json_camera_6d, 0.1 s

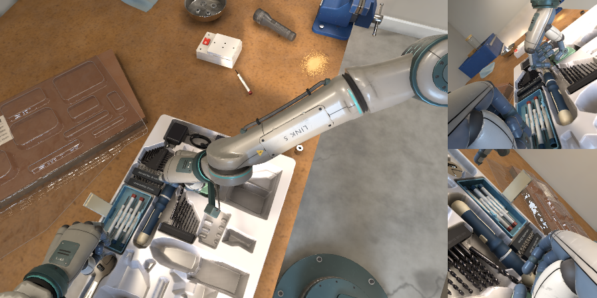R -97 90 699, -2 42 91, -97 -24 10, 2, tips 17 33 104, 18 63 104, 6 36 87, -9 31 78, -19 32 71. L -242 193 597, 4 28 96, -20 94 -27, 0, tips 22 -45 80, 18 -50 119, 6 -36 86, -9 -32 78, -20 -32 71. Camera 738, -2 -44 -90
{"right": {"position": [-0.097, 0.090, 0.699], "rotation": [-0.261, 0.874, -0.410, -0.965, -0.243, 0.096], "gripper": 0.002, "thumb": [0.017, 0.033, 0.104], "index": [0.018, 0.063, 0.104], "middle": [0.006, 0.036, 0.087], "ring": [-0.009, 0.031, 0.078], "little": [-0.019, 0.032, 0.071]}, "left": {"position": [-0.242, 0.193, 0.597], "rotation": [0.979, 0.177, -0.098, -0.198, 0.943, -0.269], "gripper": 0.000, "thumb": [0.022, -0.045, 0.080], "index": [0.018, -0.050, 0.119], "middle": [0.006, -0.036, 0.086], "ring": [-0.009, -0.032, 0.078], "little": [-0.020, -0.032, 0.071]}}

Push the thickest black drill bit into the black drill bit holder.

{"right": {"position": [-0.097, 0.091, 0.701], "rotation": [-0.261, 0.874, -0.411, -0.965, -0.243, 0.096], "gripper": 0.002, "thumb": [0.017, 0.033, 0.104], "index": [0.018, 0.063, 0.105], "middle": [0.006, 0.037, 0.086], "ring": [-0.008, 0.031, 0.078], "little": [-0.017, 0.032, 0.070]}, "left": {"position": [-0.242, 0.194, 0.597], "rotation": [0.979, 0.177, -0.098, -0.197, 0.943, -0.269], "gripper": 0.000, "thumb": [0.021, -0.045, 0.080], "index": [0.018, -0.050, 0.120], "middle": [0.006, -0.036, 0.087], "ring": [-0.009, -0.032, 0.078], "little": [-0.020, -0.032, 0.071]}}
